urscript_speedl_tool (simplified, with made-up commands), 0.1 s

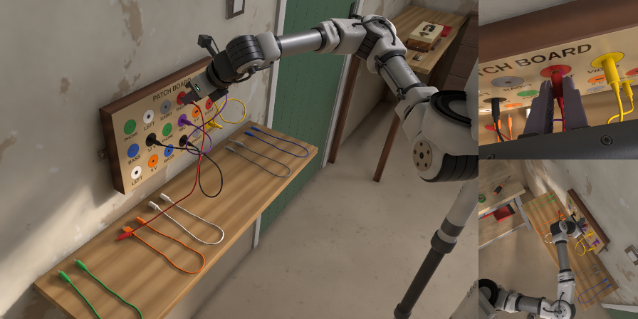R -101 482 878, -58 71 40, 57 0 82, 12. Base. Camera 1608, 3 61 80, 100 -5 0

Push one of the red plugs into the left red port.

speedl(in_tool([0.015, 0.003, 0.028, 0.00, 0.00, 0.00]), a=5)
rq_move(255)
set_base([0.000, 0.000, 0.00])
